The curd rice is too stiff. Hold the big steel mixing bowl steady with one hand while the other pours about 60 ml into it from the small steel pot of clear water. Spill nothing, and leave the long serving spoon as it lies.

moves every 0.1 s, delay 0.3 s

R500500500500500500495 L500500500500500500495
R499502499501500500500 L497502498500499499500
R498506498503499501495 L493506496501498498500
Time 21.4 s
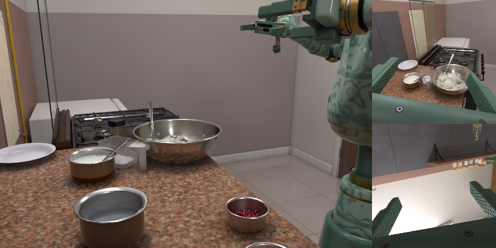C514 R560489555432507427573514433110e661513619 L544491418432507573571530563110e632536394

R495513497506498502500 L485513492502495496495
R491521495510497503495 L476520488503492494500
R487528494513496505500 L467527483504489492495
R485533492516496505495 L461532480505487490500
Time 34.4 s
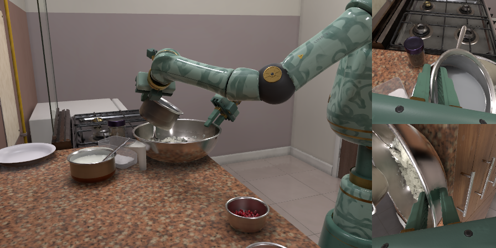C514 R517575534438565457553576538020e615524588 L466544512464554576593517532013e549522435

hold
hold
hold
hold
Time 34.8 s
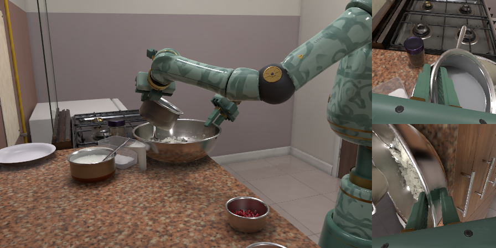C514 R517575534438565457553576538020e615524588 L466544512464554576593517532013e549522435

hold
hold
hold
hold
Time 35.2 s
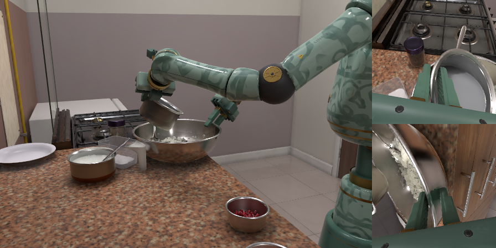C514 R517575534438565457553576538020e615524588 L466544512464554576593517532013e549522435

hold
hold
hold
L502497500501500501500
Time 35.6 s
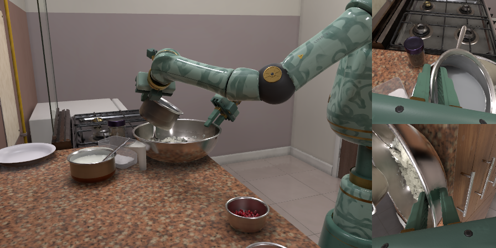C514 R517575534438565457553576538020e615524588 L466544512464554576593517532013e549522435

L503496500501500502500
L504495499500500503500
L505494500500501504500
L507492501501501506500
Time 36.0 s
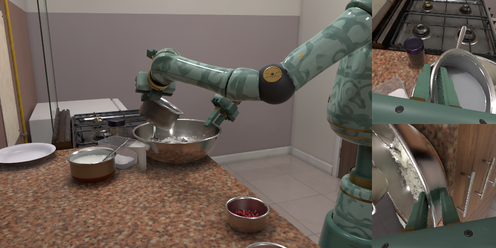C514 R517575534438565457553576538020e615524588 L466544512464554576593517532013e549523434

L507491500502501507500
L507492500501500507500
L506493500501500507500
L507494501500501507500
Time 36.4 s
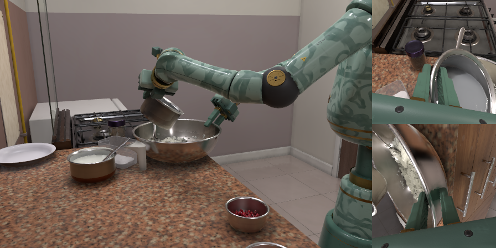C514 R517575534438565457553576538020e615524588 L468543512461552576592522532013e551525432

L506495500500501506500
L506496500500500506500
L505496500501500505500
L504496501500500504500
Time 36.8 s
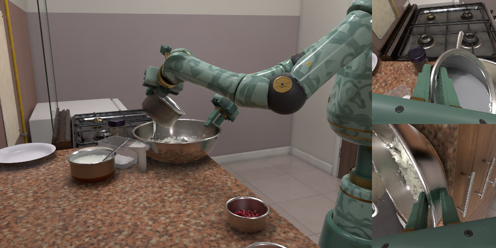C514 R517575534438565457553576538020e615524588 L470540512455546577589534532013e554528430

L502497500500500503500
L502498500
hold
hold
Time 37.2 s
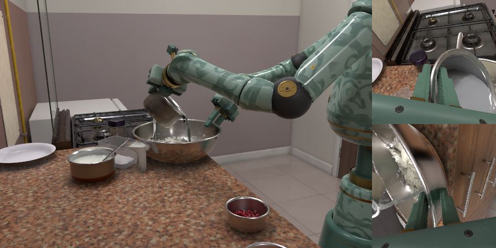C514 R517575534438565457553576538020e615524588 L472539512452543576586541531013e556530428

hold
hold
hold
hold
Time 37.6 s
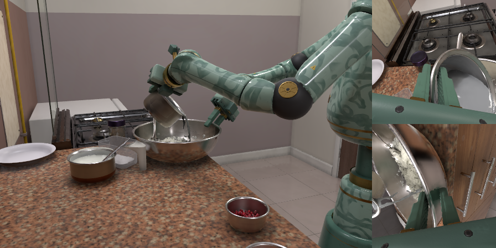C514 R517575534438565457553576538020e615524588 L472539512451543576585542531013e556530428

L500500500500500499500
L498501500500500496500
L497501500501500494500
L495502499501500492500
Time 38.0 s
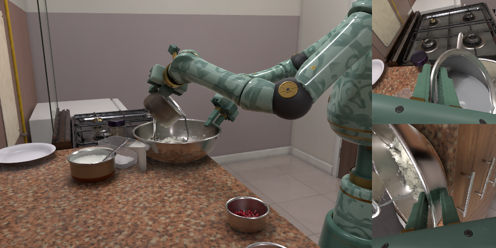C514 R517575534438565457553576538020e615524588 L472539512451543576585542531013e556530428

L494503499501500490500
L494504499501500490500
L495503499500499491500
L496502499500499493500
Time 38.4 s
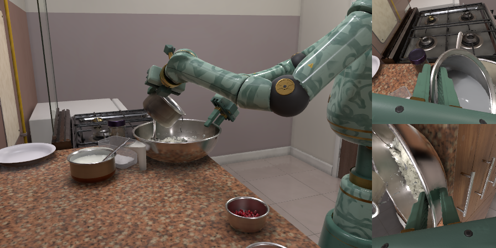C514 R517575534438565457553576538020e615524588 L471540512455546577588535531013e554528429

L498500499500500495500
L499499499
hold
hold
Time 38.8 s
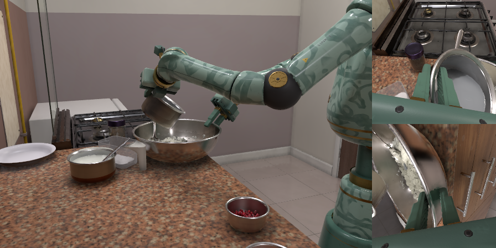C514 R517575534438565457553576538020e615524588 L469541512460550577592524532013e551525431

hold
hold
hold
hold
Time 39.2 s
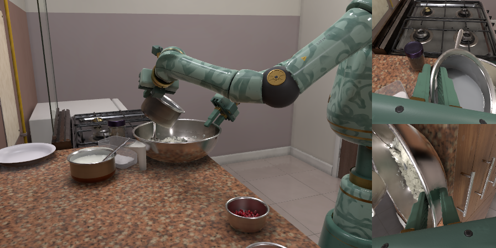C514 R517575534438565457553576538020e615524588 L468542512462551577592521532013e550524432

hold
hold
hold
hold
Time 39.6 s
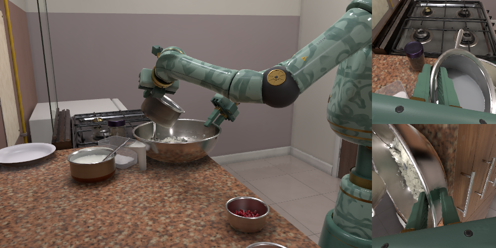C514 R517575534438565457553576538020e615524588 L468542512462551577592522532013e550524432

hold
hold
hold
hold
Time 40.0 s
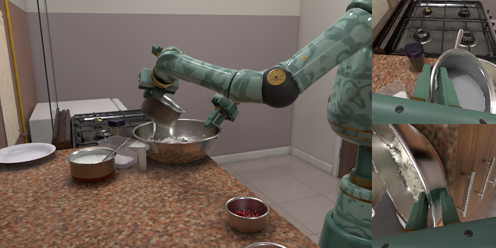C514 R517575534438565457553576538020e615524588 L468542512462551577592522532013e550524432

hold
hold
hold
hold
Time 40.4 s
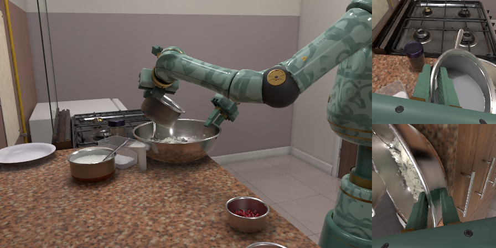C514 R517575534438565457553576538020e615524588 L468542512462551577592522532013e550524432

hold
hold
hold
hold
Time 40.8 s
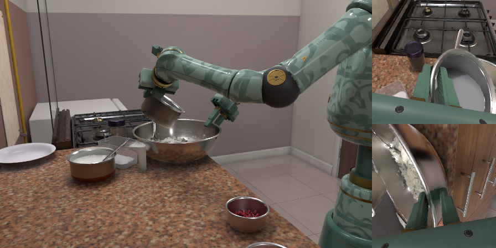C514 R517575534438565457553576538020e615524588 L468542512462551577592522532013e550524432

hold
hold
hold
hold
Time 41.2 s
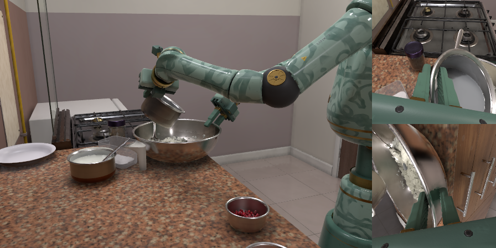C514 R517575534438565457553576538020e615524588 L468542512462551577592522532013e550524432

L500499499501500498500
L499499497501500496500
L497500493501500493500
L495500490501500490500
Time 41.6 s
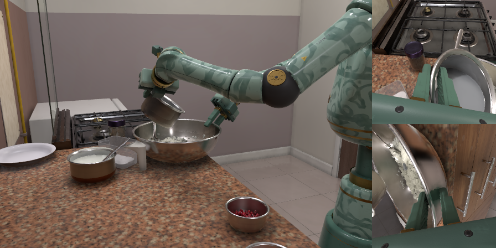C514 R517575534438565457553576538020e615524588 L468542512462551577592522532013e550524432

L493501488501499487500
L492502487501499486500
L492502485501498486500
L493501481501497487500
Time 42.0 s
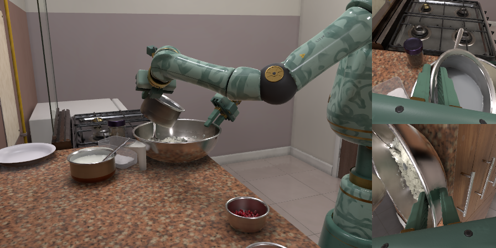C514 R517575534438565457553576538020e615524588 L467542510467553578594512531013e548522432

L494501474501494489500
L495501468502490491500
L497501460502486494500e512513474
L498501455503484496500e518517468
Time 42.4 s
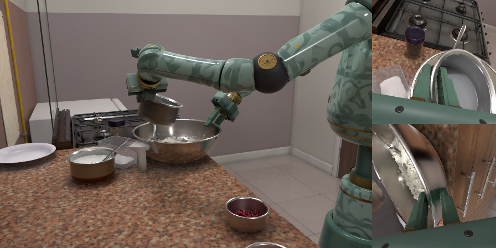C514 R517575534438565457553576538020e615524588 L464543503476557578594493534013e544515433

L498501451503483497500e520516465
L498501451503482497500
L499500451502482498500
L499501451502482498500
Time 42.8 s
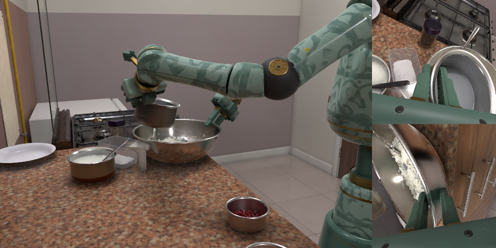C514 R517575534438565457553576538020e615524588 L462544488467558575585484550013e549519423

L498501451502482497500
L498501451503482497500
L498501450503482498500e519506481
L499502450503482498500e518506484
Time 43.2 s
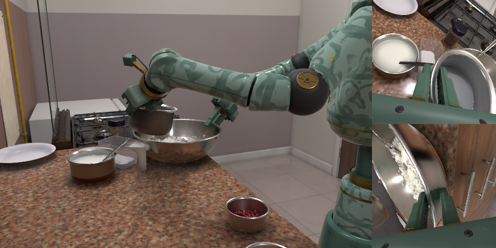C514 R517575534438565457553576538020e615524588 L461545469452557567571480568013e558524409

L499501450502482497500e517503485
L499501450502482497500
L498501450503482498500
L498502449503482498500
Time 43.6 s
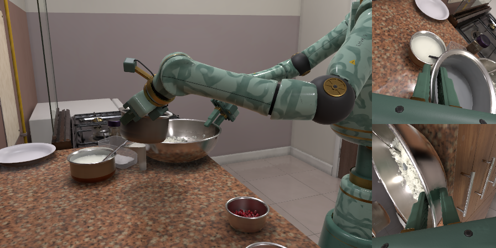C514 R517575534438565457553576538020e615524588 L461547445436557552547475585013e566526401

L499502449502482498500
L499502449502482497500
L499502449502481497500
L500502449503482498500
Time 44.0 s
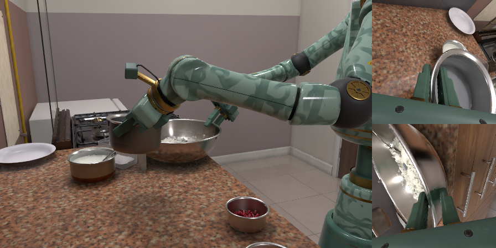C514 R517575534438565457553576538020e615524588 L461548424427558536522471593013e572526395

L501507453502483498500
L501514457502485498500e503506503
L501524466501488499500
L502534472501491500500
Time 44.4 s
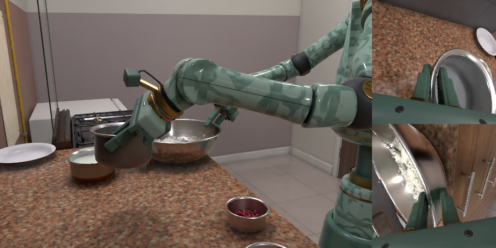C514 R517575534438565457553576538020e615524588 L461549402422560517496468595013e576526392

L503541478501493500500
L503544484501495499500
L503541488501496499500
L502535492500498500500
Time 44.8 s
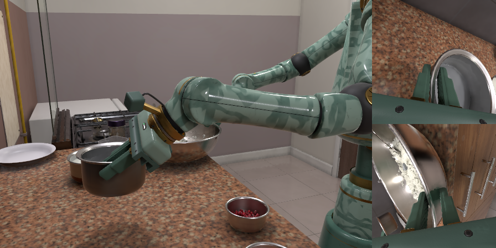C514 R517575534438565457553576538020e615524588 L461559387421561503479467592013e577529394

L502527496500499500500
L501518499
L501510500501500500500
L501506501
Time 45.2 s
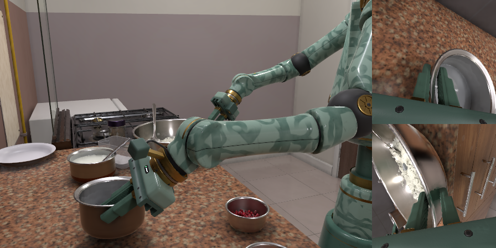C514 R517575534438565457553576538020e615524588 L462576381421562499473467590013e575532399

hold
hold
hold
R500500499500500501510 L500504502498500500510
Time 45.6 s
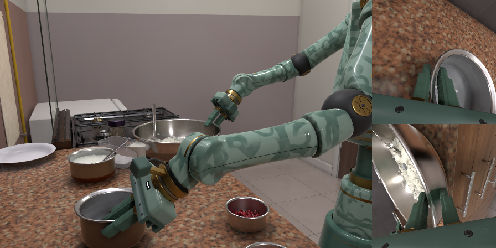C514 R517575534438565457553576538020e615524588 L463581380421561499472465590013e574532400

L500504502498500500507
hold
hold
R501499501
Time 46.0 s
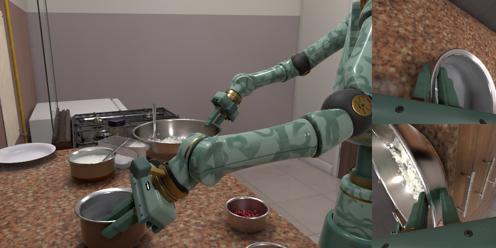C514 R517575534438565457553576538020e615524588 L463582381421561499472466590020e574532401

R501499501499500500495
R500500500
R500500500500501500495
hold
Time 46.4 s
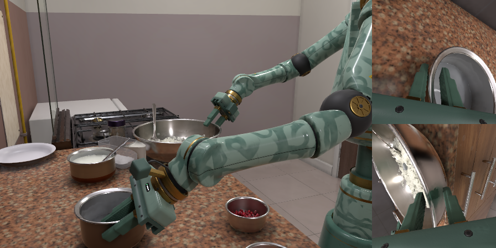C514 R517575534437565457553576538030e615524588 L462582381421561498472467590020e574533401

R500500500500500500500
R500500500500500500521 L501499500500500500522
hold
hold
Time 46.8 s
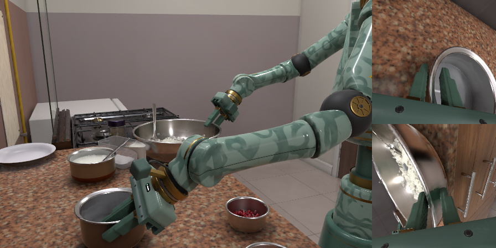C514 R517575534437565457553576537020e615524588 L463583381421561498472467590020e574533401

hold
R502498501 L501497500
R505495502 L503494500
R509491505 L507488499
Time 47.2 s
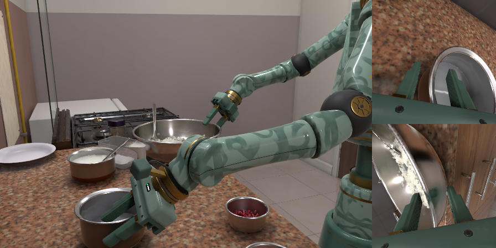C514 R517575534437565457553576537041e615524588 L463582381421561498472467590042e574533401

R514486508 L511482497501501500500
R519481513 L515475496
R524476516 L518468495e522499483
R526473517500499500525 L520465494500500500524
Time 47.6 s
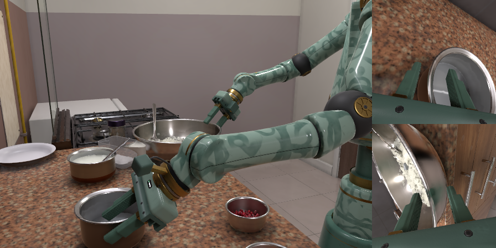C514 R518574535437565457553576537041e617524590 L464580381421561498472467590042e576533400

R525474516 L519467494
R520479514499500500540 L516472495500500500540
R514485509 L511480496500501500533
R509491505 L506488498
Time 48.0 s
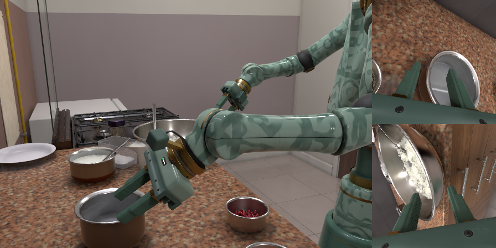C514 R526566540437565457553576537044e625521601 L470570378421561499473466590042e585533393

hold
R501499501
hold
hold
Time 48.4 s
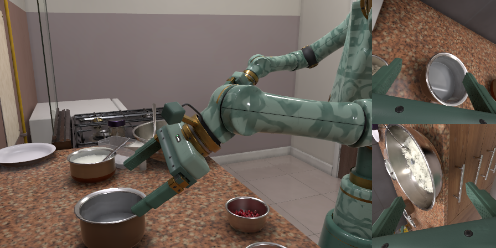C514 R534558545437564457553577537099e630518607 L476559376421561499473467590099e591530388

L501499500
hold
hold
hold
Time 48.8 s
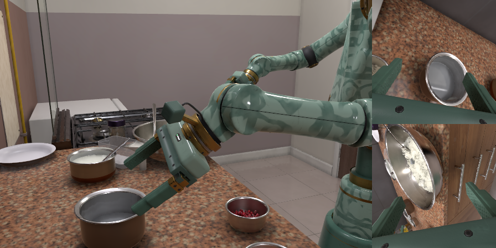C514 R534558546437564457553577537099e631517607 L476559376421561499473466590099e591530388

hold
hold
hold
hold
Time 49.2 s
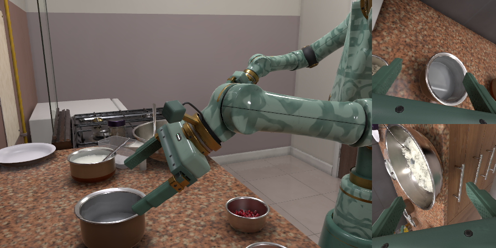C514 R534558546437564457553577537099e631517607 L476559376421561499473466590099e591530388

hold
hold
hold
hold
